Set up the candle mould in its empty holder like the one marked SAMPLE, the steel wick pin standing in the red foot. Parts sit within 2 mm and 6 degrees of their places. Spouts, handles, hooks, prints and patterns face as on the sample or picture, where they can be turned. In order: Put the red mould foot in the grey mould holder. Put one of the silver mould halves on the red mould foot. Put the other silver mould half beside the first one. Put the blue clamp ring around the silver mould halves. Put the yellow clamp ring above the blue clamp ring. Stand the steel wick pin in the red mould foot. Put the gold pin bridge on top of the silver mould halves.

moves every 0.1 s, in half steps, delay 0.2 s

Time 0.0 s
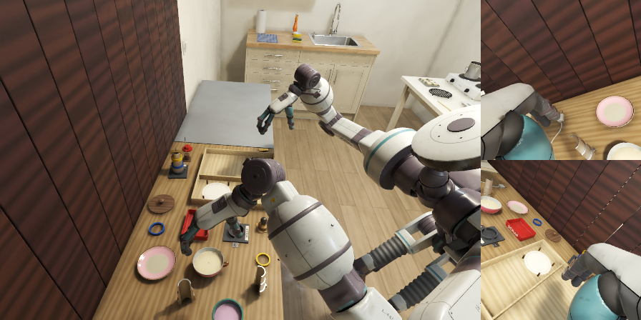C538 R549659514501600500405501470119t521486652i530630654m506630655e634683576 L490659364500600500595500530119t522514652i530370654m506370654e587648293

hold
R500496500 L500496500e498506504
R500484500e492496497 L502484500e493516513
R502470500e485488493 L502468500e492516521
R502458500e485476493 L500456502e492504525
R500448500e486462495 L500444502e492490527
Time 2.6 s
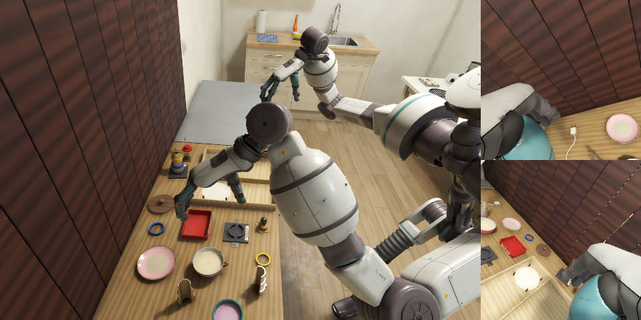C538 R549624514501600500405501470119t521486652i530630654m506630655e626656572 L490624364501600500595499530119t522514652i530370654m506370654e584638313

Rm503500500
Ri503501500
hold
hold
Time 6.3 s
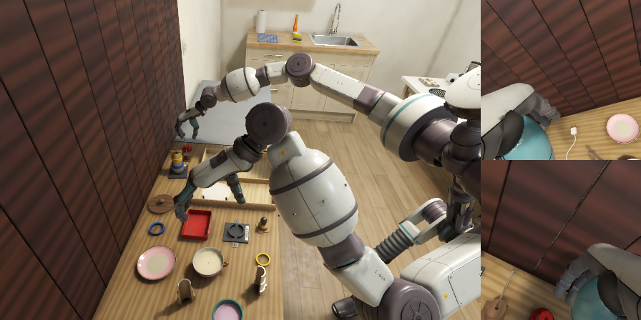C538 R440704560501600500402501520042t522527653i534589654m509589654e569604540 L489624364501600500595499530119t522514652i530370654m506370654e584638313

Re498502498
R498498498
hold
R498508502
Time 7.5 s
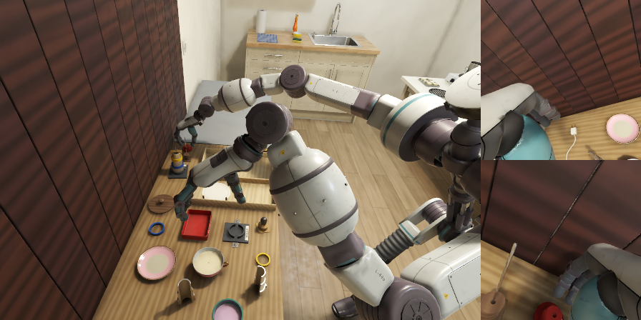C538 R438717561500600500402500522042t522527653i534589654m509589654e565614537 L490624364501600500595499530119t522514652i530370654m506370654e584638313

hold
R500502502
hold
R500500500
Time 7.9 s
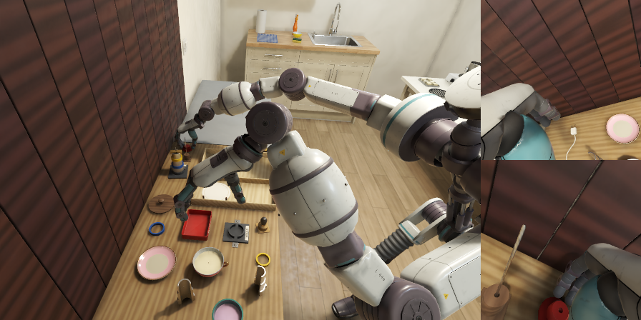C538 R439720561500600500402500522042t522527653i534589654m509589654e565616537 L490624364501600500595499530119t522514652i530370654m506370654e584638313

Rt500504500i500498500m500497500
Rt500507500i500494500m500493500
Rt500510500i500491500m500490500
Rt500510500i500489500m500493500
Rt500504500i500496500m500495500
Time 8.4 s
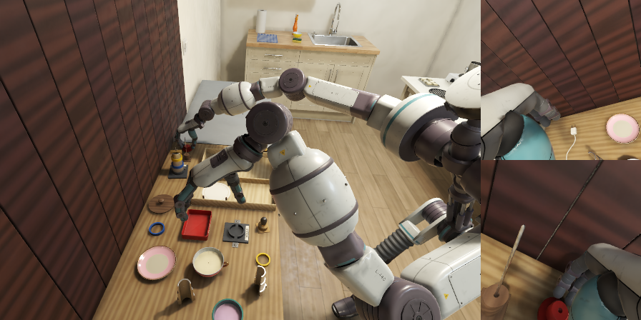C538 R438720561500600500402500522033t522531653i534585654m509585655e565616537 L490624364501600500595499530119t522514652i530370654m506370654e584638313

Rt500501499i500500499m500499499
Rt501509497i499497498m500496498
Rt502517495i498492498m500493497
Rt501514496i499493499m500495498
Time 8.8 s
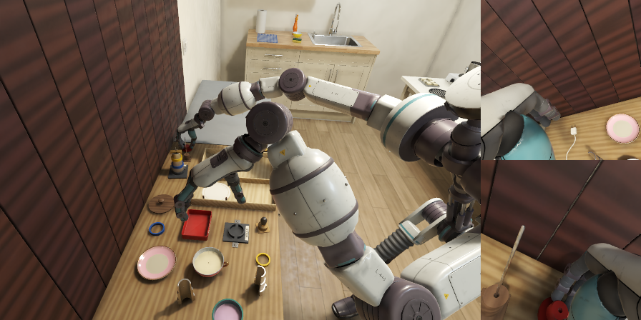C538 R439720561500600500402500522024t521535653i534581654m509579654e565616537 L490624364501600500595499530119t522514652i530370654m506370654e584638313

hold
Rt501512497i499492498m500495498
hold
hold
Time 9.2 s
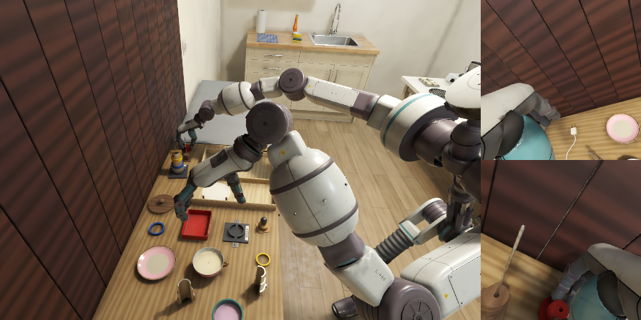C538 R439720561500600500402500522021t522538653i534581655m509578654e565616537 L490624364501600500595499530119t522514652i530370654m506370654e584638313

R500474500
R500446500
R500414500t501513496m500494498
R502398500t501512497
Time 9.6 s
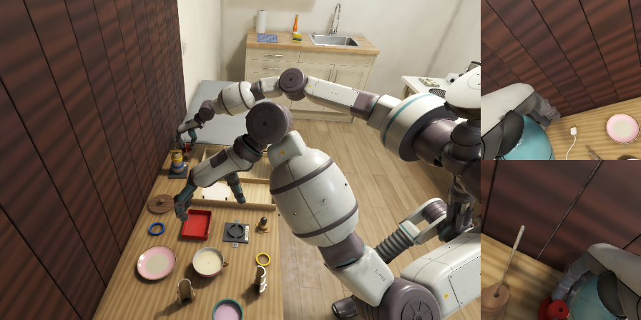C538 R438717561500600500402500521021t522537653i534581654m509578654e566612538 L489624364501600500595499530119t522514652i530370654m506370654e584638313

R502386498t501513497
R504386496e523432512
R509390485500494500500t501512497m500495499
R517396468500488500500t502515496i499492498m499494498
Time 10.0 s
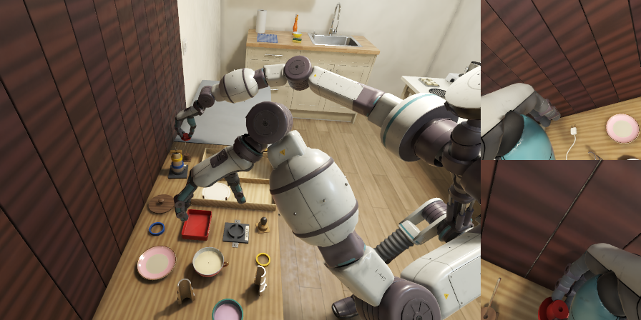C538 R439696561500600500402500522021t521537653i534580654m509578654e571599541 L490624364501600500595499530119t522514652i530370654m506370654e584638313

R531422443500486498500t502517495i499491497m499493497
R541446416500482498500t502519494i498490497m499492497
R548472402500480498500e542448518
R551488397500482498500t502520494i498489497m500491497e535456515
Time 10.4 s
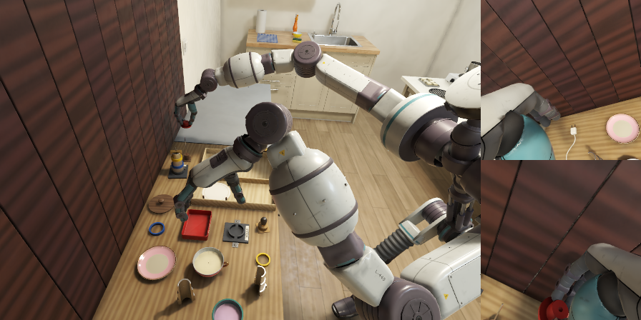C538 R443677552500600500401500514021t522538653i534580654m508578654e579587546 L490624364501600500595499530119t522514652i530370654m506370654e584638313

R551500395500482498500t502519494e529462510
R551506395500482498500e525468506
R551512397498482498500e516468499
R551518397498484498500e512472495
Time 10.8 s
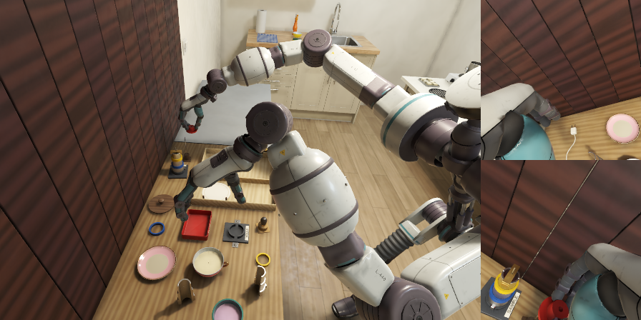C538 R454674531500600501400500500021t522538653i534580654m508577654e586578549 L490624364501600500595499530119t522514652i530370654m506370654e584638313

R551520397498484500500e505470490
R551522397500484498500t502517495i499490497m500493497
R549522397500484498500t502518495i498489497m500492497
R549528397498484498500t502519494i498488497
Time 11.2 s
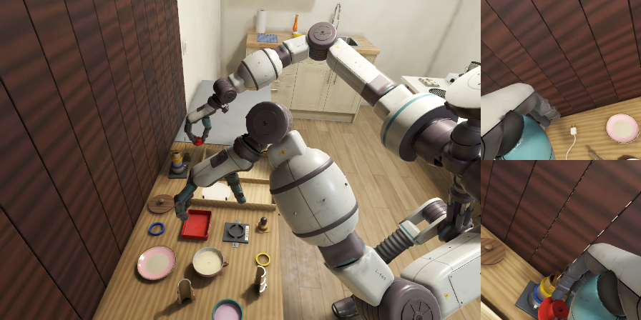C538 R464678510499600500401499488021t522538653i534580654m509577654e587570546 L490624364501600500595499530119t522514652i530370654m506370654e584638313

R549530397498484500500e485472467
R550530399500484500500e481474462
R552530399500484498500t502517495i498490497m500493497e479484468
R550532401498484498500t502514496i499491497m500494498e480500480
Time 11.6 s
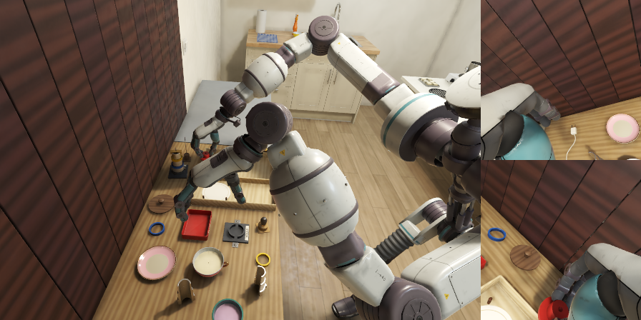C538 R475683488499600500403499477021t522538653i534580655m509577654e584564539 L490624364501600500595499530119t522514652i530370654m506370654e584638313

R550532401498484498500t502516495i499490497m500493498
R550538401500484498500t502519495i498489497
R548536402500484500500t502520494m499492497
R548538404498484500500
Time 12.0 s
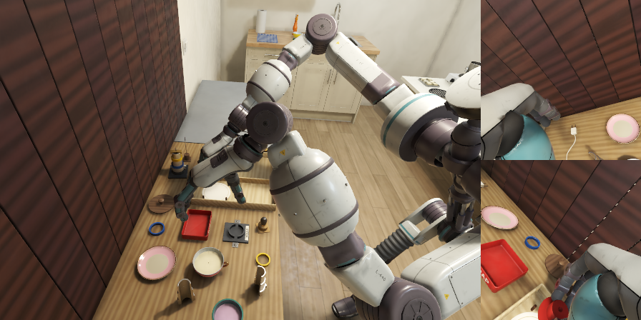C538 R485690468500600501406500466021t522537653i534580654m509577654e579566535 L490624364501600500595499530119t522514652i530370654m506370654e584638313

R548538404498484500500
R548540404498484500500
R548542404498482500500
R548542406498482500500
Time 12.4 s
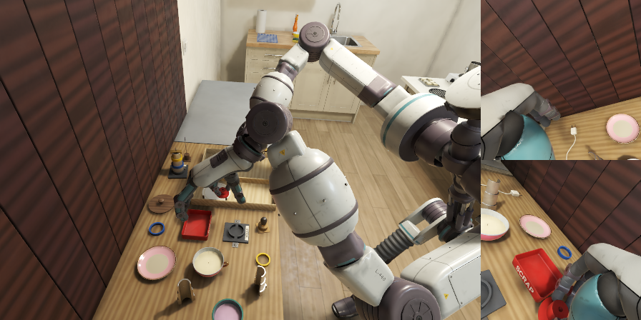C538 R495697447500600501410500456021t522538653i533580655m508577654e572574532 L490624364501600500595499530119t522514652i530370654m506370654e584638313

R543542414500482500500
R536540425500484500500
R527534445498486498500
R519526466498488498500t501517495i499489497m500493497
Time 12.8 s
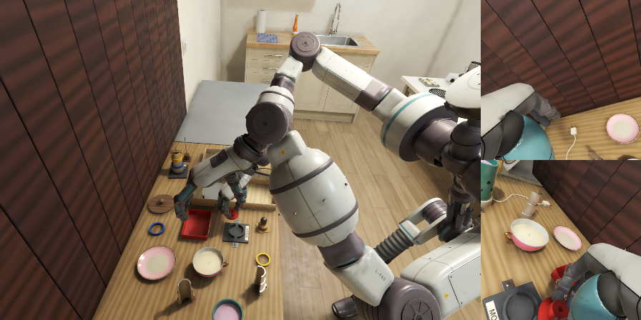C538 R504706428500600501417500445021t522538653i533580655m508577654e563581524 L490624364501600500595499530119t522514652i530370654m506370654e584638313

R509514485t501519494i499488496m500492497
Rt501513496i499491497m501495498
Rt501513497
Ri498492498
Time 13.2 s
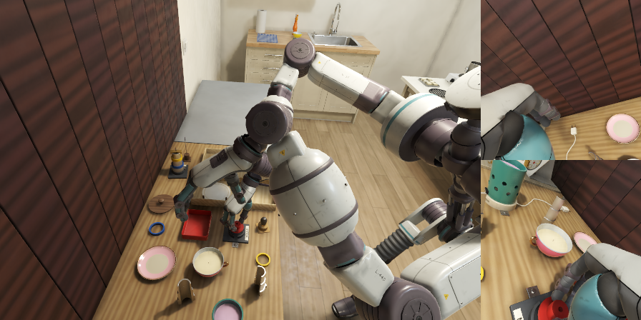C538 R508711422500600500421501439020t521538653i534580654m508577654e561583521 L490624364501600500595499530119t522514652i530370654m506370654e584638313

hold
R500504500
R500508500
R500510502
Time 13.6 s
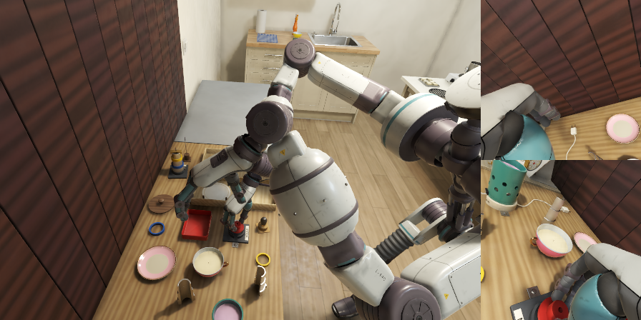C538 R508711422500600500421500439021t521537653i534580654m509577654e561584522 L490624364501600500595499530119t522514652i530370654m506370654e584638313

R498510502
R498510500
R500510500
R500510500
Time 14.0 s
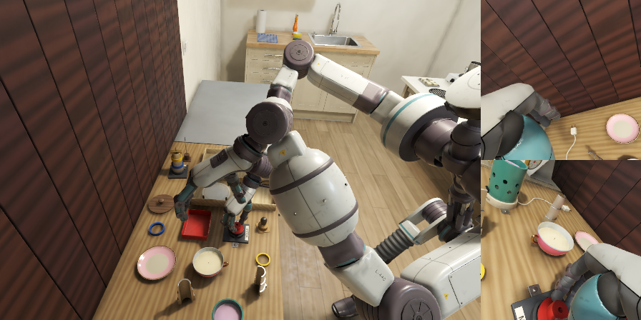C538 R508713422500600500421500439021t521537653i534580654m509577654e560586522 L490624364501600500595499530119t522514652i530370654m506370654e584638313

R500510500
R500510500t502514496
R500510500
R500510500
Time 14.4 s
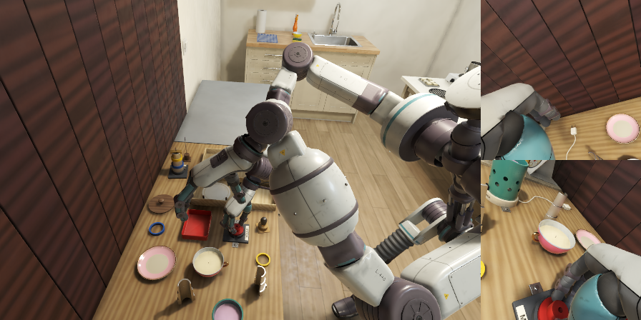C538 R508715422500600500421500439021t521537653i534580654m509577654e560587522 L490624364501600500595499530119t522514652i530370654m506370654e584638313

R500510500
R502510500
R500500500t502515496
Rt503517495i499490497m499493498
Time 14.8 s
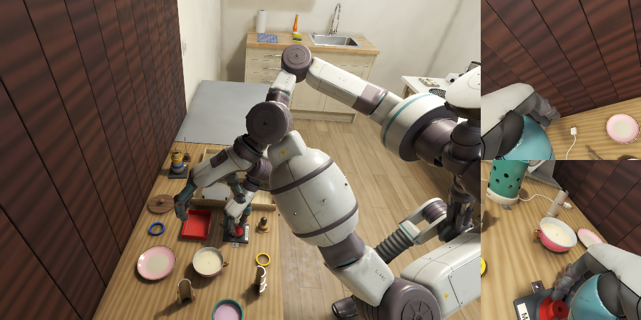C538 R508717422500600500421500439021t522537653i534580654m509578654e559589522 L490624364501600500595499530119t522514652i530370654m506370654e584638313

R500500500
hold
Ri498490497
hold
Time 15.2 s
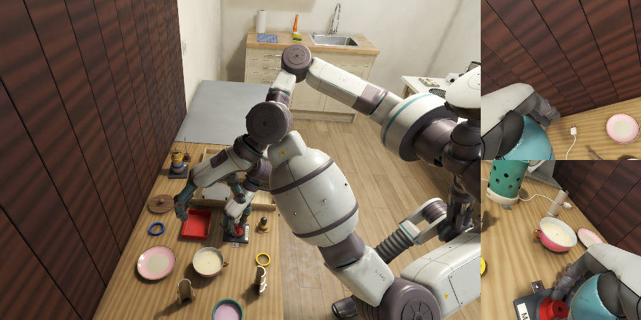C538 R508716422500600500421500439021t522537653i534580654m508577654e559589522 L490624364501600500595499530119t522514652i530370654m506370654e584638313

Rt502516496m500494498
Rt501508498i499495499m500497499
R502500500t500499500i501500500m500501500
Ri500501500
Rt500499500m500501500
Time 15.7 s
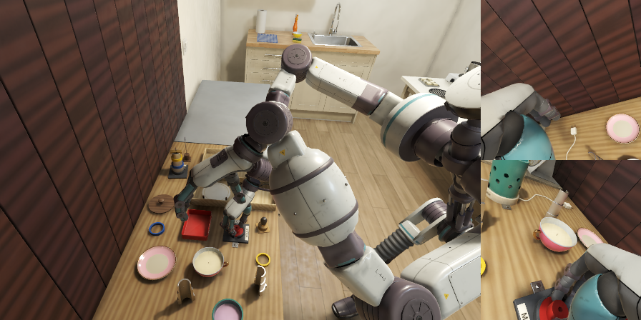C538 R508716422500600500421500439021t522537653i534580655m508577654e559589522 L490624364501600500595499530119t522514652i530370654m506370654e584638313

Rt500499500i500501500
Rt500497500i500502500m500501500
Rt501493500i500506500m500506500
Rt500491501i499508500m500509500
Rt500490501i499508500m501509500
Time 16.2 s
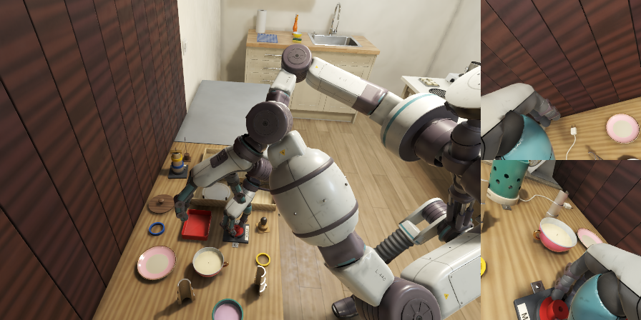C538 R508716422500600500421500439023t521537652i534582654m508580655e559589522 L490624364501600500595499530119t522514652i530370654m506370654e584638313

Rt500489502i500508501m501508500
Rt500488502
Rt500488501i500501500m500502500
Rt501488501i500496500m500497500
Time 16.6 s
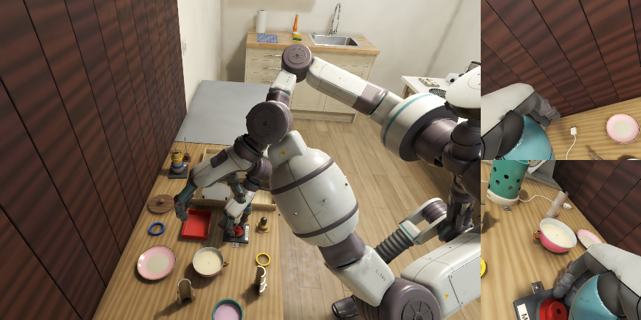C538 R508716422500600500421500439035t521534652i534590655m509589654e559588522 L490624364501600500595499530119t522514652i530370654m506370654e584638313

Rt501488501m500496500
Rt501487502i500499500m500500501
Rt500495501i500498500m500499500 Li499500500m500502500
Rt500502500i500496499m500497499 Li497500500m500524498
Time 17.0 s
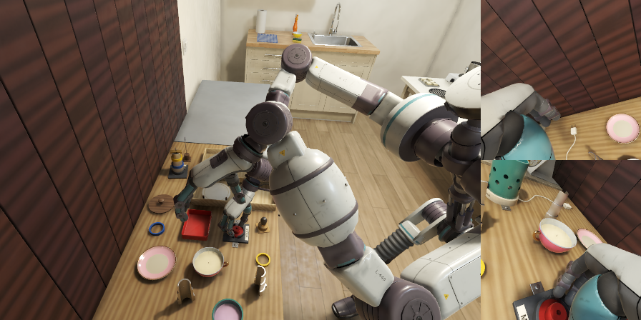C538 R507716422500600500421500439034t521532652i534587655m509587654e559588521 L490624364501600500595499530119t522514652i530370654m506370654e584638313

Rt501511498i499492499m499493498 Li495500500m500553482
R500506502t501514497 Li493500499m502567454
Rt501509498i500497499m500498499 Lm503550448
Rt500502500i500502500m500502501 Lm502523462
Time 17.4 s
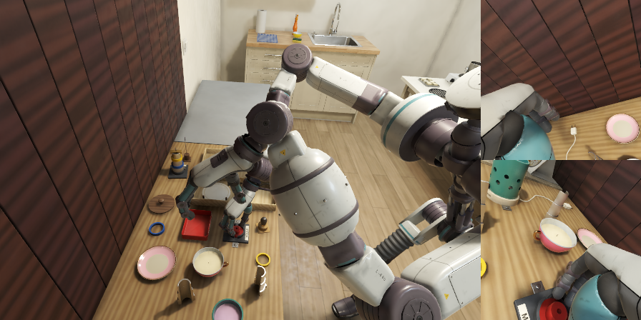C538 R508716422500600500421500439030t521533652i533583654m509583653e559588522 L490624364501600500595499530103t522514652i526371653m506409645e584638313

Rt500501500m500503501
Lm500502492
Li499501500m500500494
R492490505t500497501i501503501m501502501 L500504500500494500500t500497501i499504500e501494494
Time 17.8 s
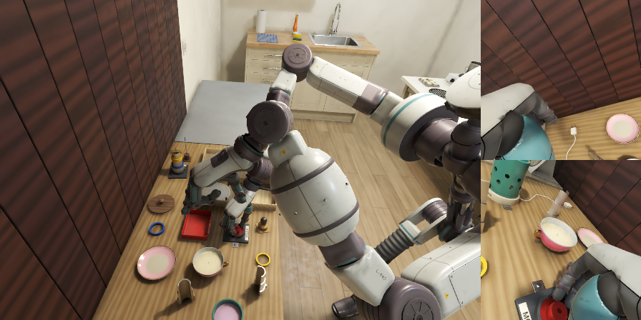C538 R508716422501600500421501439031t521532652i533583654m509584654e559588521 L490624364501600500595499530083t522514652i522374654m508446598e584638313

R489472511 L504508500500488502500t500493501i500507500e505484484
R491472509 L504506500500490502500t500490501i500507499
L504502502500496500500t500489501i500507499
Lt500490500i500507499
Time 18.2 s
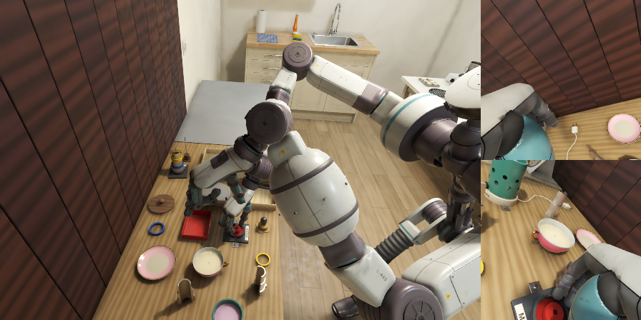C538 R507713423501600500421500439035t521530653i534586655m509586654e561584522 L490625364500600500594500535075t522509653i521382656m508445593e585636310

Lt500489500i500509500
Lt500489500i500510500
Lt500489500i500511500
Lt500489500i500511500
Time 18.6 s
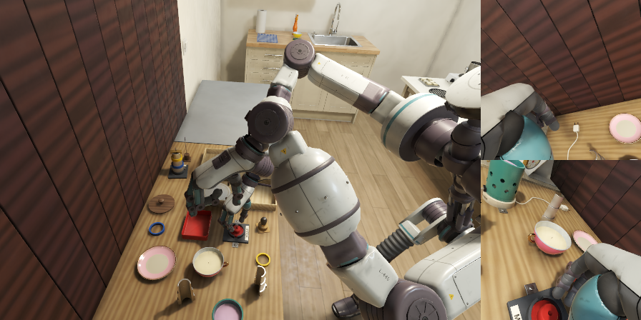C538 R507712423500600500421500439036t521530653i534586655m509586655e561584522 L490625364500600500593500536056t522495653i522393655m508445593e585636311

Lt500490500i500505500
Lt500501500i500501500
Lt500495499i501508499m500500499
Lt500501500i500501500m501500500
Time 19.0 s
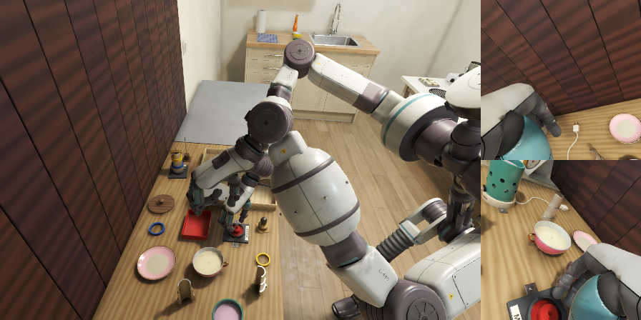C538 R507712423500600500421500439036t521530653i534586655m509586655e561584522 L490625364500600500593500536038t522483653i522403655m508445593e585636311

Lt500496500i500501500
R496494504 L502502500500496500500t500495500i500503500
R483482517 L504506500500488500500t500485498i501514498m500500497e503486490
R469466533 L510516501500480500500t500499500i500499500m499500500e506474479
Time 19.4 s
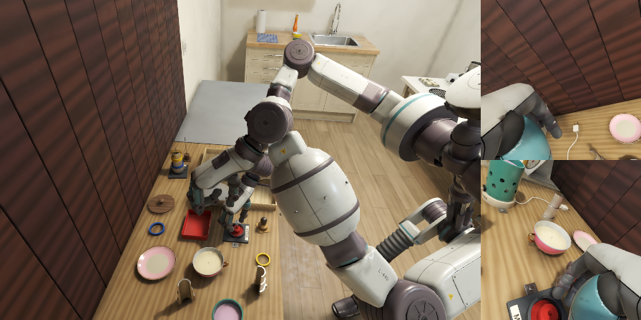C538 R507712423500600500421500439036t521530653i534586655m509586655e561584522 L490625364500600500593500536036t522482653i522405655m509446593e585636311

R456452546 L518526500500472500500t499502500e508478477
R448444555 L526538500500466500500i499491501e508488481
R443440559 L530548499500464500500m500500501e508488481
R446444555e519408444 L528546500500466500500t500501500e507488483
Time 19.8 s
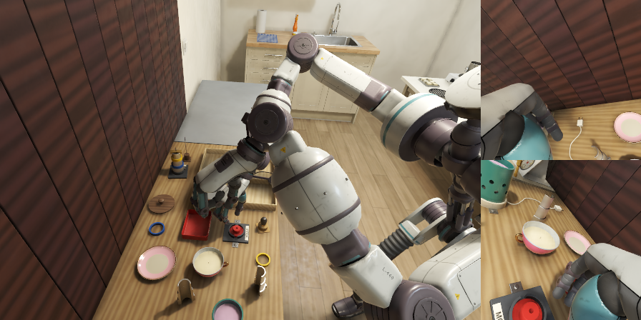C538 R499705431500600500421500439036t521530653i534586655m509586655e565572521 L493629364500600500586500551031t521478653i522407654m508446592e586632307

R461460537e511430445 L520534500500476500500e505486490
R478476522e506448449 L512520501500486498500e503482492
R483484515e502458448 L508514501500490498500e503478490
R483486515502500502500e504482482 L508518499500492498500e503482490
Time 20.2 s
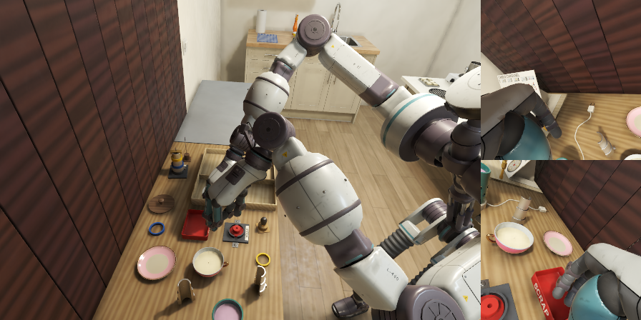C538 R490695441500600499421500439036t521530653i534586655m509586655e568557511 L498638364499600500574500568033t521479653i522405655m508446593e587629304

R481484514e508526551 L508514499500492500500e503480492
R486484519e514554591 L508512501500490500500e503480492
R486484523e514546575 L508514505500490500500e501482494
R476474530e516542565 L514524505500484500500e503472492
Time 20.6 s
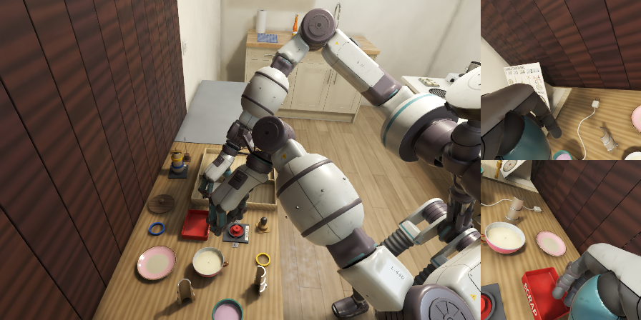C538 R486691443500600501421500439036t521530653i534586655m509586655e570560517 L500641364500600500569500573033t521479653i522405655m508446593e588626302

R457452540e523552578 L524540498500474500500e507452487
R448444553e525558578 L534556497500464500500e507444489
R450448554e519548559 L536562503500462498500e504446496
R460458546498500500500e513532535 L537562505502462498500e502452502
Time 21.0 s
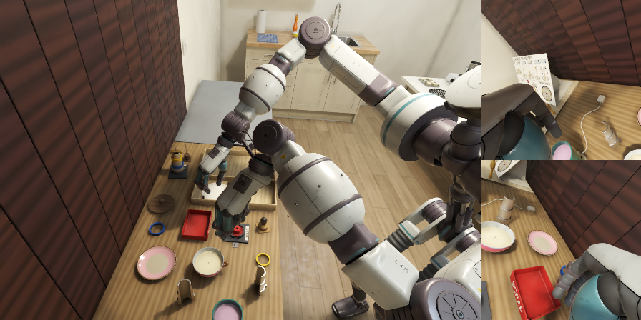C538 R480684451500600501421500439036t521530653i534586655m509586655e574570532 L504648364499600500557501582034t521479653i522405655m508446593e589617299

R471470531 L536562501502462498500e499460506
R481484518 L536564497500460498500e495468512
R490490505 L534560499500462500500e493478515
L534562501500462500500e491486517
